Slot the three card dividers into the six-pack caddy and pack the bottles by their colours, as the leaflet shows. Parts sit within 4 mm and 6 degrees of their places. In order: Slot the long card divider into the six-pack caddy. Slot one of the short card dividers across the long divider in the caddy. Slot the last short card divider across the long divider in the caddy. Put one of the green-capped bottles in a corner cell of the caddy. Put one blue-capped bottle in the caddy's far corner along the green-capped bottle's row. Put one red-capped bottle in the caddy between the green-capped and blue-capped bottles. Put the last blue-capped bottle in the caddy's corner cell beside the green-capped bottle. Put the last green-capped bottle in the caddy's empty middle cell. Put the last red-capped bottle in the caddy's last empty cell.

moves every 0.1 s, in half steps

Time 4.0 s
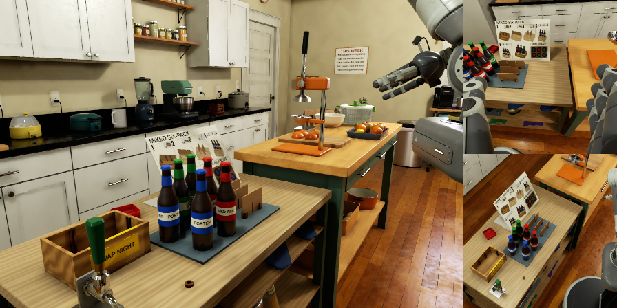C513 R626505527420543542551511585152t500408676i530590678m500590678r470590678e601423470

hold
B505500500
B518500500
B533500501
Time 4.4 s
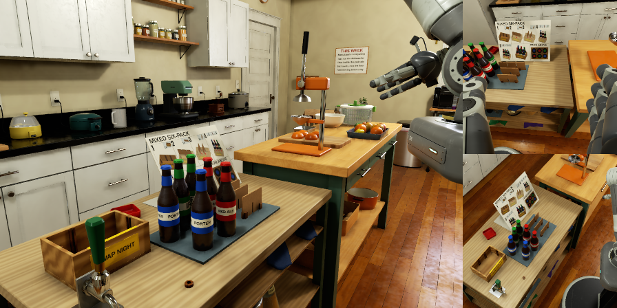C513 R622504528420543542551511585152t500408676i530590678m500590678r470590678e598423471

B544500501
B549500501
B547500501
B539500501
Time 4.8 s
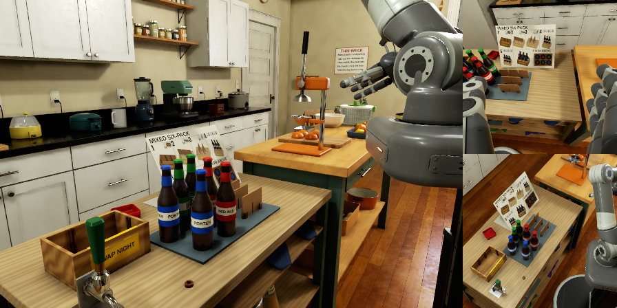C513 R602505532420543542551511585152t500408676i530590678m500590678r470590678e578423475

B525500500
hold
hold
hold
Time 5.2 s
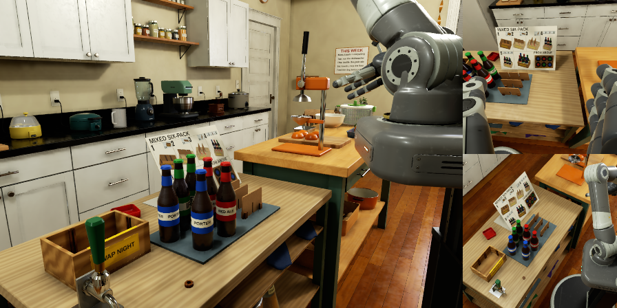C513 R597504533420543542551511585152t500408676i530590678m500590678r470590678e572423476

hold
hold
hold
hold
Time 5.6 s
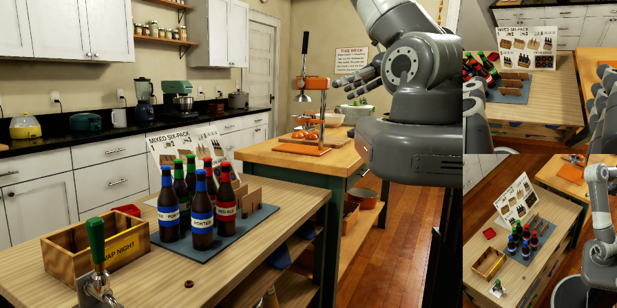C513 R597505534420543542551511585152t500408676i530590678m500590678r470590678e572423476

hold
hold
Ri500501500r500501500
Ri500508497r500508497
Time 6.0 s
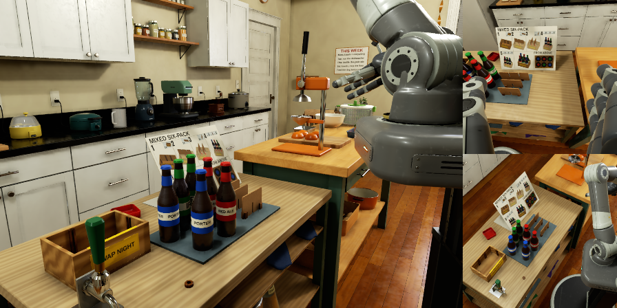C513 R597505534420543542551511585152t500408676i530591678m500590678r470591678e572423476

Ri500517491r500517491
Ri500528483r500528483
Ri500524485r500524485
Ri500518487r500518487
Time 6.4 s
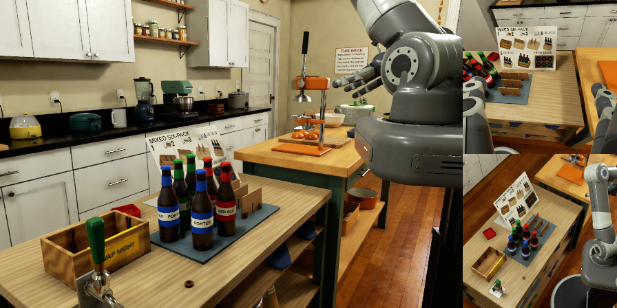C513 R597505534420543542551511585152t500407676i530618662m500590678r470618662e572423476

Ri500509493r500509493
hold
hold
R483500492t500506500m500494500
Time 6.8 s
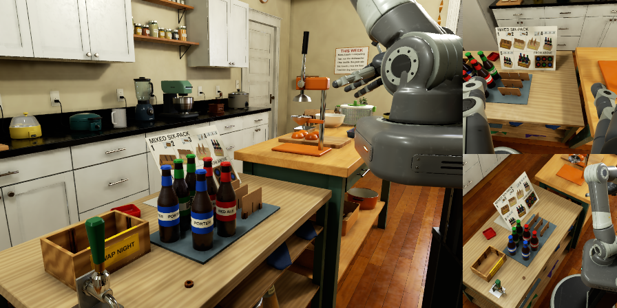C513 R596505533420543542551511585152t500407676i530624658m500590678r470624658e572423476

R468500486t500512500m500488500
R474498488t500511500m500489500
R491498495t500510499m500490499
Rt500508499m500490499
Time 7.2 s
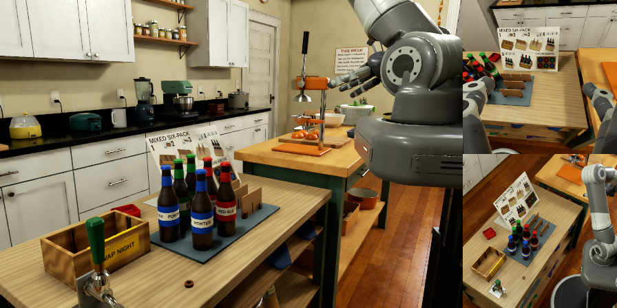C513 R592504531420543542551511585131t500421676i530623658m500576678r470623658e568422474

Rt500507500m500489500
Rt500506500m500488500
R498500499t500507500m500487500
R494504498498496499500t500507500m500488500
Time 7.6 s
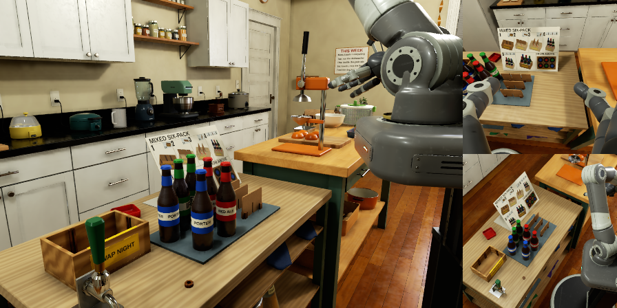C513 R592505531420543542551511585109t500429676i530623658m500561678r470623658e568422474

R481514495494490498500t500508500m500488500
R462524491489482494500t500508499m500488500e492500497
R447532484486474492500t500509499m500488500e489496491
R436538478483466489500t500509500m500488500e486496492
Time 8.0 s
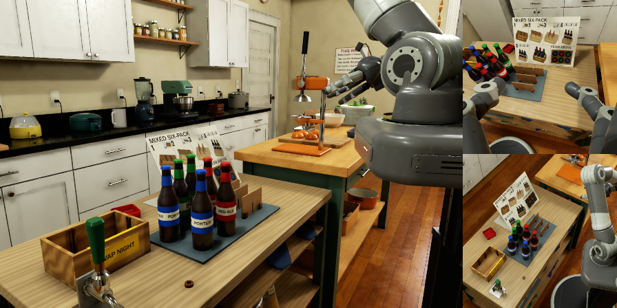C513 R582511528417550524537517591086t500437676i530623658m500547678r470623658e567422473

R430546474481460483500t500510500m500488500e483496489
R423550469481454478500t500510500m500488500e480496487
R423550466482448474500t500510500m500488500e477496485
R424550467486444469500t500511500m500488500e476496482
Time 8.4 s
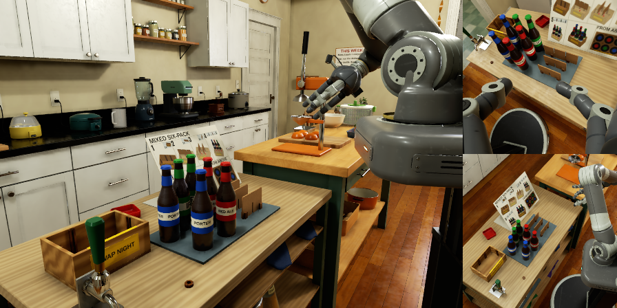C513 R568521521423563491510526596065t500447676i530623658m500535678r470623658e563422471

R427546474493442467500t500512500m500488500e476494479
R429542484502440464500t500512500m500490500e473492476
R430536496511440463500t500512500m500495500e472492474
R425528513518442463500t500512500m500497500e474492472
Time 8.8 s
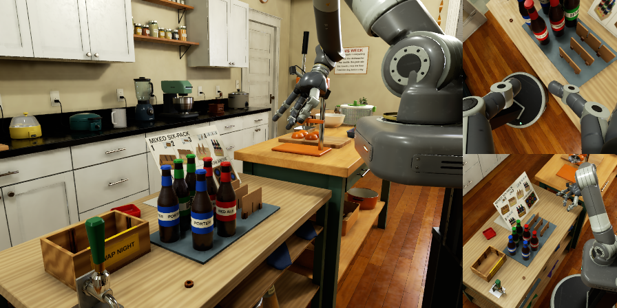C513 R551532517458582461469528591038t500461676i530623658m500522678r470623658e557420467

R416518527527446468500t500512500e476492472
R406508537532450474500t500512500e478490470
R394496542537452481500t500501499m500497499e479490471
R385486545541456486500t500506498i500499500m500488496r500499500e480490470
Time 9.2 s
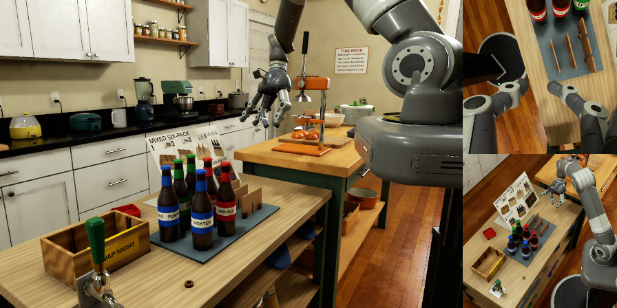C513 R529533527488595473440515578027t500471676i530623658m500520678r470623658e552419461

R380476541539464492500t500505500i500501499m500499500r500501499e484490472
R380470534537468498500t500504500i500502498m500503501r500502498e488490473
R388466528536472502500t500503501m500506502e489490474
R403466518530478503500t500502499m500497499e493490477
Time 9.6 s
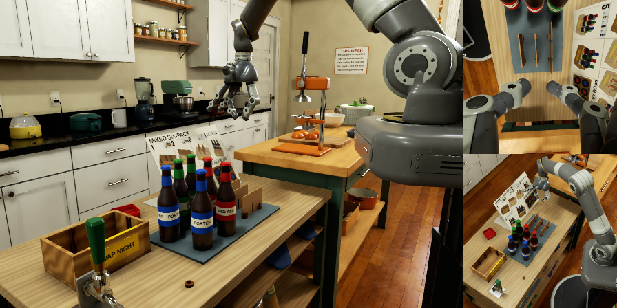C513 R504527534493600497423497564022t500475676i530621660m500520678r470621660e549418456

R419468511524484505500t500508497i500499500m500485494r500499500e496492482
R442476506516488505500t500501500i500503497m500499500r500503497e498494486
R469486504509494505500t500500501i500505496m500506502r500505496
R489494501i500505496r500505496
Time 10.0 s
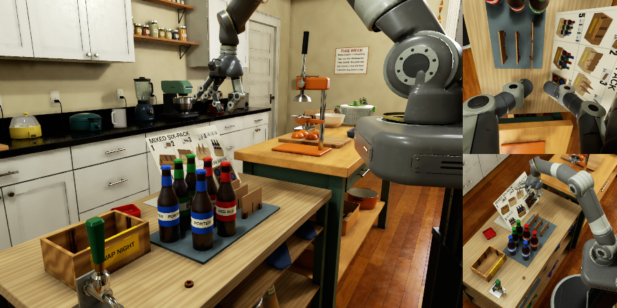C513 R493522536491599507419488557017t500477675i530622660m500518677r470622660e547417453

R498500499502500501500i500505496r500505496
hold
R500500500
hold
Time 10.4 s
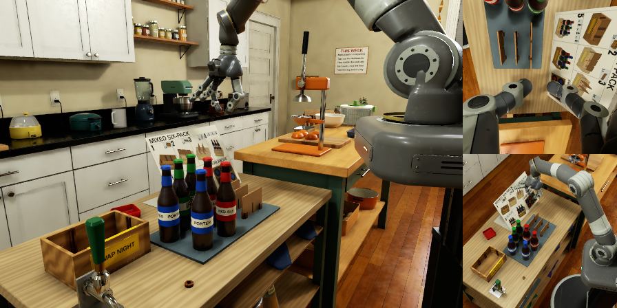C513 R492522536490599507419488557021t500477676i530623659m500521678r470623659e547417453

R502504501i500502498r500502498
R503512500e502512501
R501522498e503524500
R500532500i500503497r500503497e502534501
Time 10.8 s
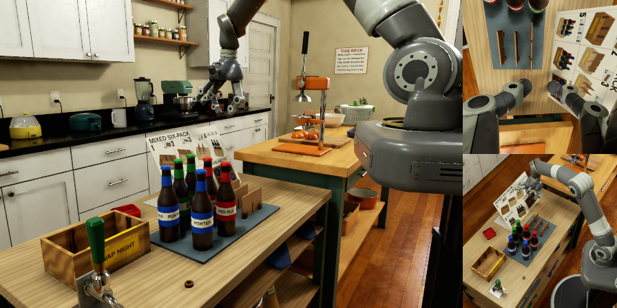C513 R493526536490599507419488557021t500477676i530623659m500521678r470623659e548419453

R500538500e499538502
R500546500e499542502
R498552499e498544503
R500546500e499542502
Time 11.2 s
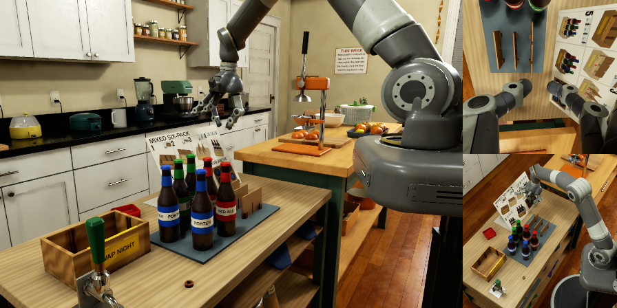C513 R493537536490599507419488557021t500477676i530623659m500521678r470623659e547428454

R500540500e500540500
R500538500e500540500
R501540498e500540500
R500542500e500540500
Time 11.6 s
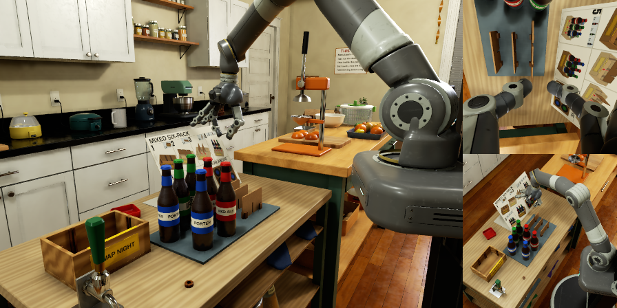C513 R493546536490599507419488557021t500477676i530623659m500521678r470623659e547437454

R500538500e500540500
R500540500e500540500
R500538500e500540500
R500538500e500540500
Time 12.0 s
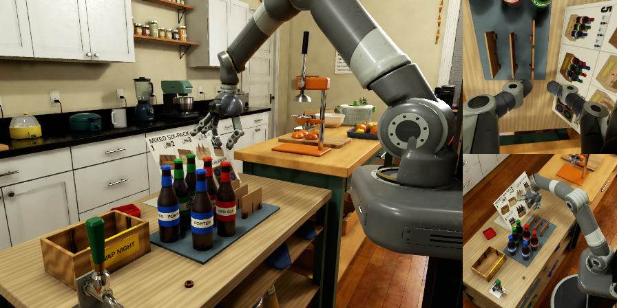C513 R493554536490599507419488557021t500477676i530623659m500521678r470623659e547446454

R500538500e500540500
R501542498e500540500
R500540500e500540500
R500538500e500540500
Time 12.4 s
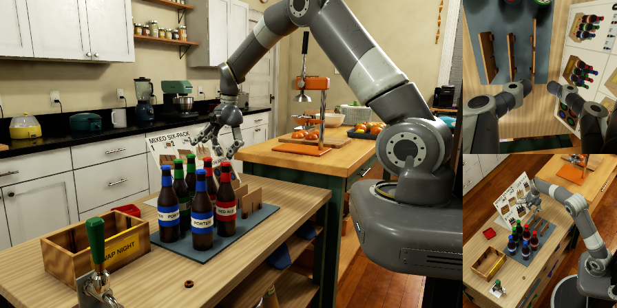C513 R493563536490599507419488557021t500477676i530623659m500521678r470623659e547455454

R500538500e500540500
R500540500e500540500
R500540500e500540500
R500538500e500540500
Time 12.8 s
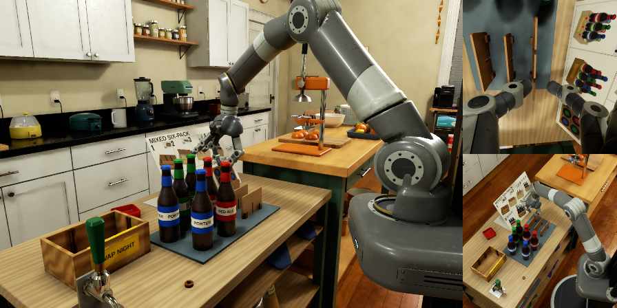C513 R493572536490599507419488557021t500477676i530623659m500521678r470623659e547464454

R501540498e500540500
R500538500e500540500
R500536500e501540498
R500528500e502538497
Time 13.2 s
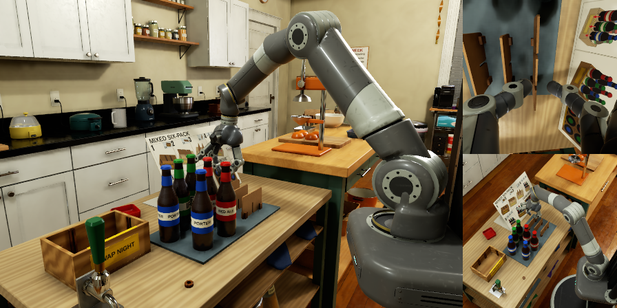C513 R493581536490599507419488557021t500477676i530623659m500521678r470623659e547473454

R500518500e501526498
hold
R500502500
hold
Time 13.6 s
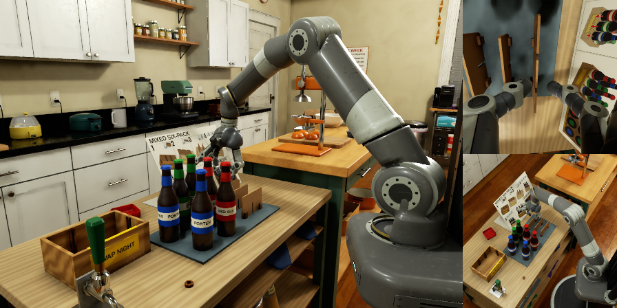C513 R493582536490599507419488557021t500477676i530623659m500521678r470623659e548476453

hold
hold
R498510499
R498520499
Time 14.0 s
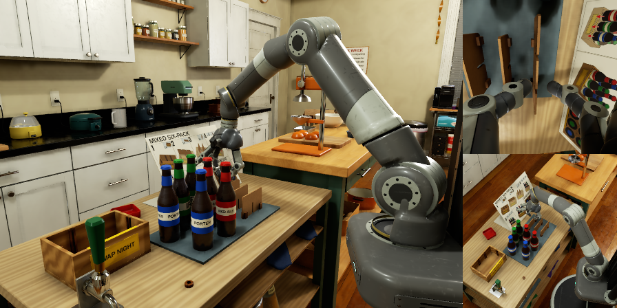C513 R493584536490599507419488557021t500477676i530623659m500521678r470623659e547477453

R500532497
R501536498t500504500i500502498m500496500r500502498
R500536500m500495500
R500532500t500504500m500495500
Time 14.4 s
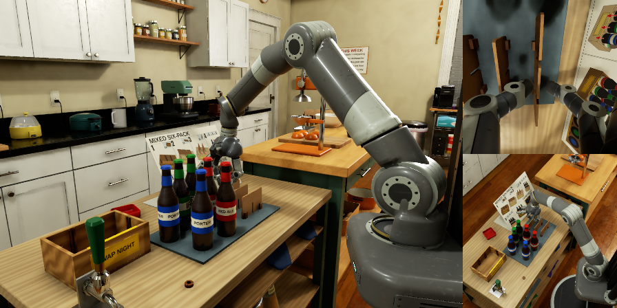C513 R492591536490599507419488557015t500479676i530622660m500518678r470622660e546479455

R500524500t500504500m500495500
R501516498t500504500m500495500
R500510500t500504500m500495500
R500506500t500504500m500495500
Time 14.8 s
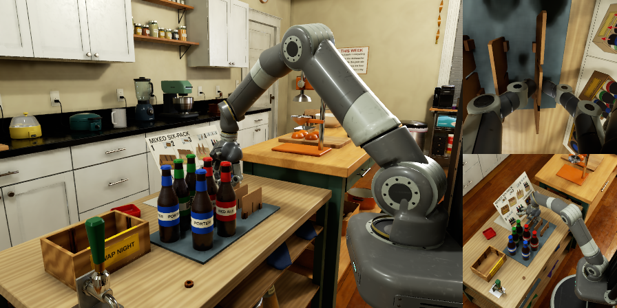C513 R492594536490599507419488557006t500483676i530622660m500513678r470622660e545480456

Rt500504500m500495500
Rt500504500m500495500
R500500500t500499500m500499499
Rt500507497i500501499m500487494r500501499
R500496500t500515493i500498502m500476487r500498502
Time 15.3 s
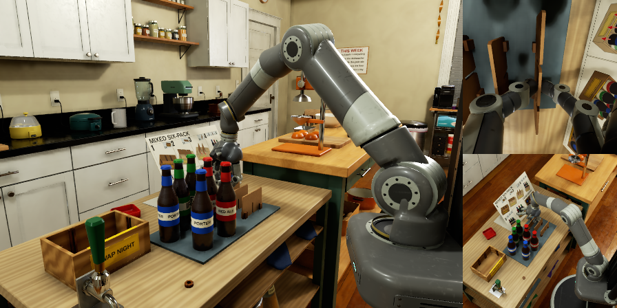C513 R492595536490599507419488557001t500485676i530621660m500509678r470621660e545480456

R500476500t500521490i500494505m500469482r500494505
R500452500t500520490i500492506r500492506
R500438500t500520490i500491506r500491506
R498432503i500493505r500493505
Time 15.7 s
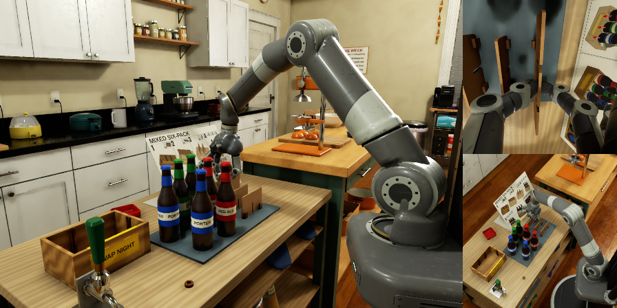C513 R492586536490599507419488557000t500487675i530613667m500508677r470613667e547477454

R492422507503500502500i500492505m500470483r500492505
R491412508508500506500i500492505r500492505
R488400509513500510500
R484396508518500516500i500495503r500495503
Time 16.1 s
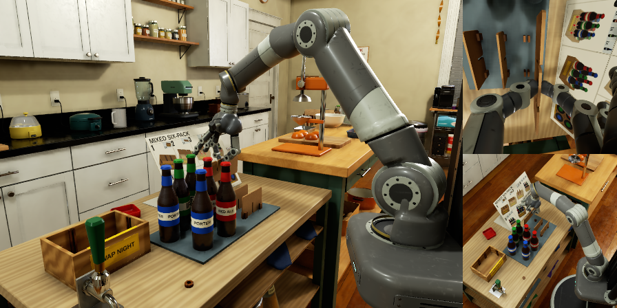C513 R490566537486598513419481556000t500487675i530604672m500508677r470604672e552472449

R470400497523500520500i500496502r500496502
R457410480524500521500
R439436458523500523500
R427462441521498526500i500497501r500497501
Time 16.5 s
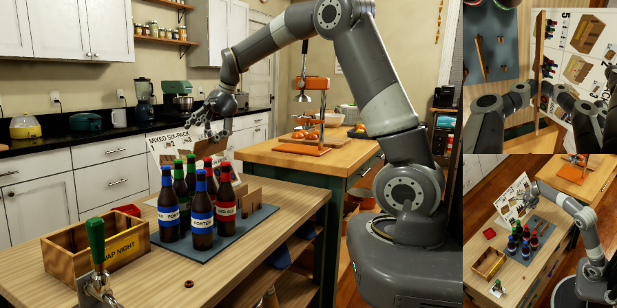C513 R481547534470591529424459551000t500487675i530600674m500508677r470600674e560464437

R421484432516498525500
R420496426512498524500i500497501r500497501
R419502425505498519500i500496501r500496501
R419500428500498513500
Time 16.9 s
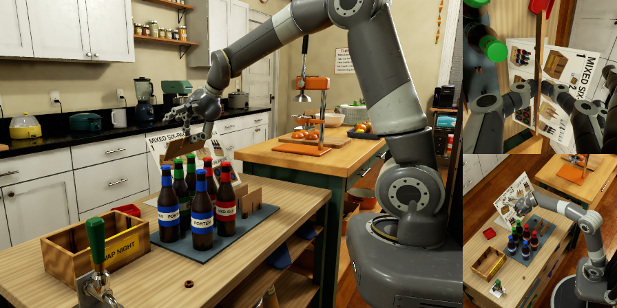C513 R463545518455581537433442546000t500487675i530596676m500508677r470596676e564461428

R419500428495496509500
R419504428492496507500
R423506426494498505500
R426510423492498504500
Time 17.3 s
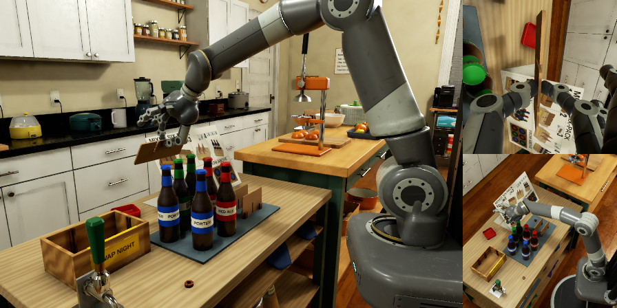C513 R447545504450580533435440547000t500487675i530594676m500508677r470594676e558463426

R428514420488496496500
R434520419484498488500
R438526417482498481500
R442530415483498477500
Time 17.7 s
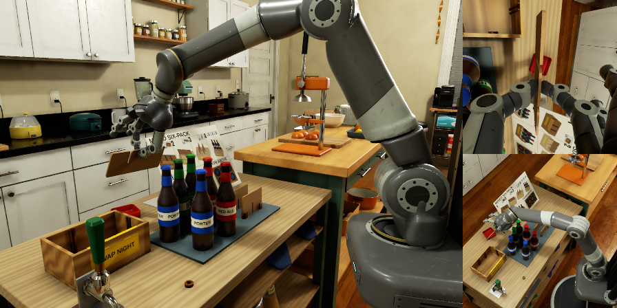C513 R430550483457587522430452552000t500487675i530594676m500508677r470594676e546468425

R446536413484498472500
R450540411485500471500
R453542411486500472500
R454544412488500473500
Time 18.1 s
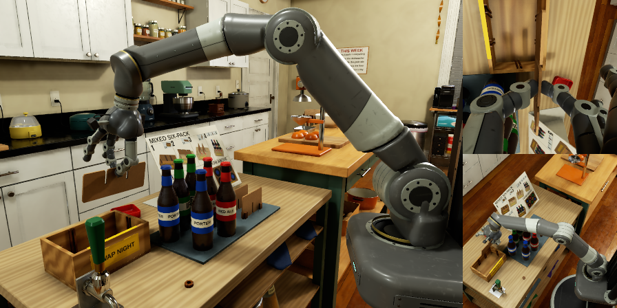C513 R419558463477597511421474556000t500487675i530594676m500508677r470594676e528480423

R456546416491500475500
R460546424495498481500
R475546448
R489542474498500499500
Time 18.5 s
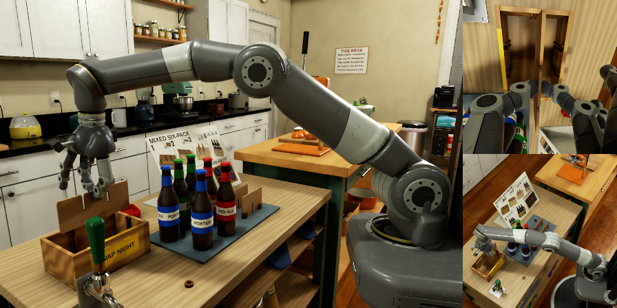C513 R411569447491599507418488557000t500487675i530594676m500508677r470594676e514494420

R499524494
hold
hold
hold
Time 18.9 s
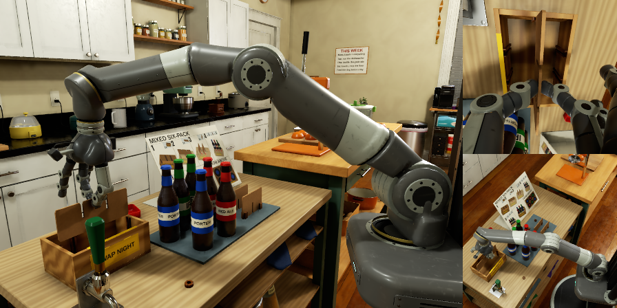C513 R411572446491599507419488557000t500487675i530594676m500508677r470594676e513495420

R499504502
R499508502
R499510502
R500512500
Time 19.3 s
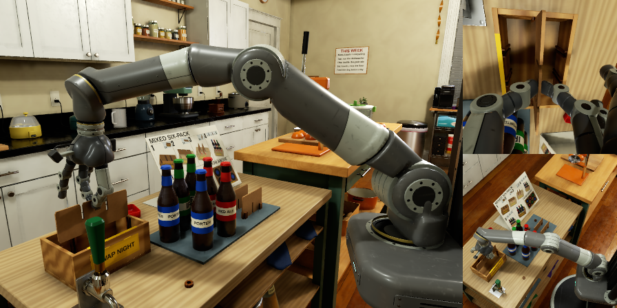C513 R410573446490599507419488557000t500487675i530594676m500508677r470594676e513495420

R500514500
R500518500
R500524500
R500530500
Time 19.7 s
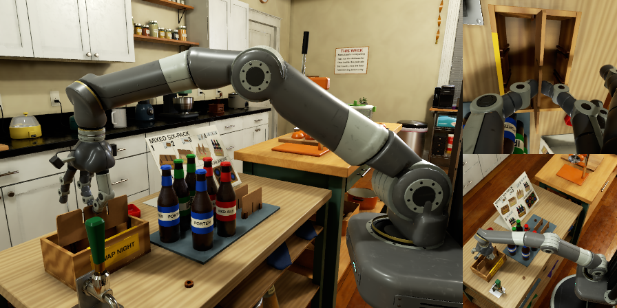C513 R411577447490599507419488557000t500487675i530594676m500508677r470594676e513496420

R498540496
R496548492
R498546496
R501542498
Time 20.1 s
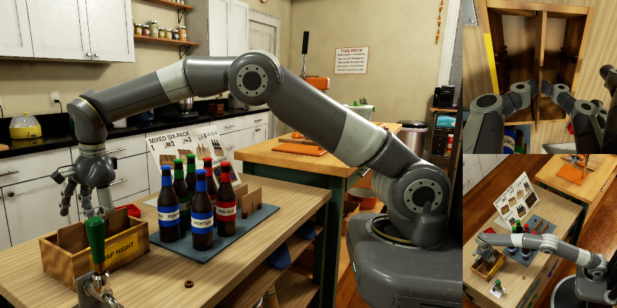C513 R410586446490599507419488557000t500487675i530594676m500508677r470594676e511498420

R501538498
R500532500
R500522500
R502516501t500515493m500477488
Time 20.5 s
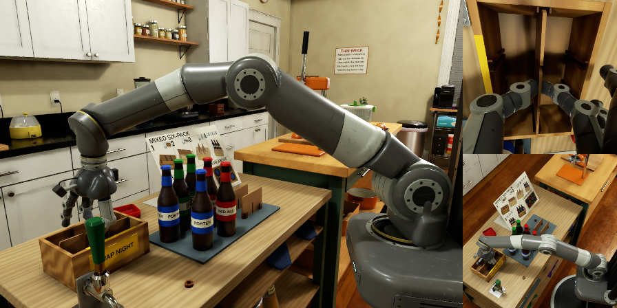C513 R410594446490599507419488557000t500487675i530594676m500508677r470594676e510499420

R500510500t500505498m500492497
Rt500499500m500501500
R500502503t500498500m500502500
Rt500497500m500503500
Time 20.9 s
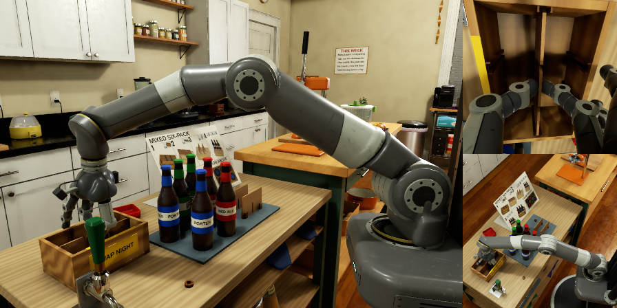C513 R410595446490599507419488557001t500486675i530594676m500510678r470594676e510500420

Rt500496500m500503500
R500500500t500491500i500514493m500509500r500514493
Rt500493501i500517491m500508500r500517491
Rt500496501i500521488r500521488
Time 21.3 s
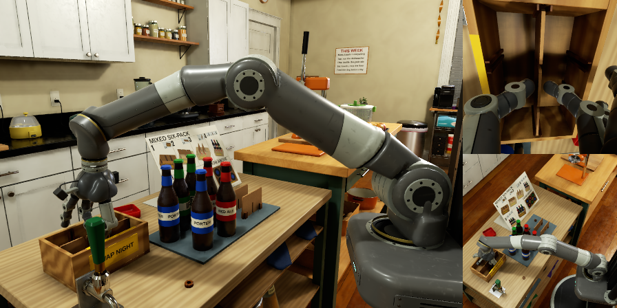C513 R410595446490599507419488557012t500480675i530600673m500515678r470600673e510500420

R500496500i500515490r500515490
R502474501i500512491r500512491
R505450504t500499500i500509493m500502500r500509493
R519430515500500503500
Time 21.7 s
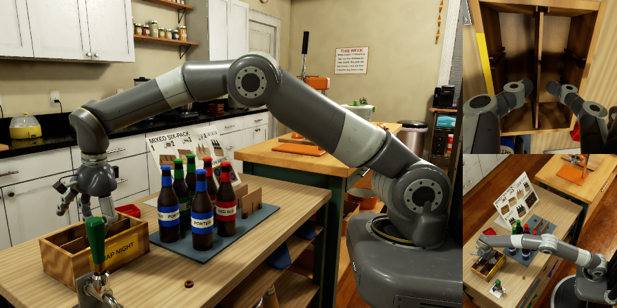C513 R411590447490599507419488557019t500478676i530621660m500520678r470621660e511498420

R534422528501500506500i500504497r500504497
R546418538503500512500
R554422541505500519500
R557422544508500526500
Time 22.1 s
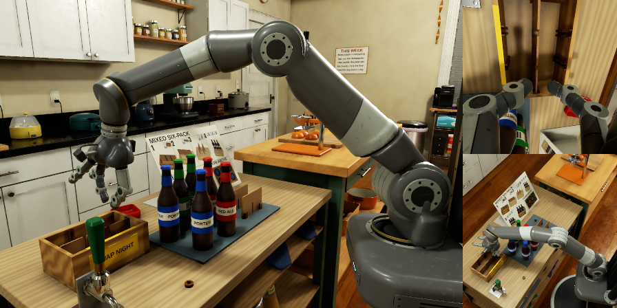C513 R420572454480598509420478556021t500477676i530625657m500521678r470625657e526481421

R559422545509500527500
R559422545511500529500
R556424545512500527500
R559430548513502525500
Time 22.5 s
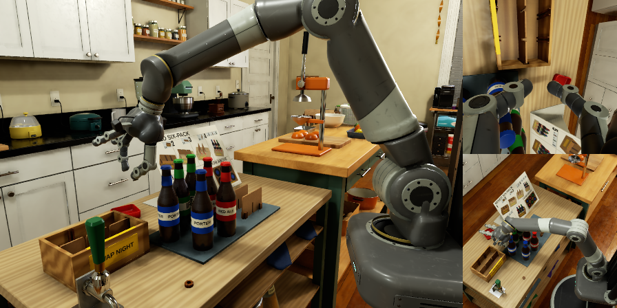C513 R431557463461591516426459554021t500477676i530625657m500521678r470625657e549465420

R564436552515502524500
R569446555514502518500
R571456559513502510500
R571468565509502502500
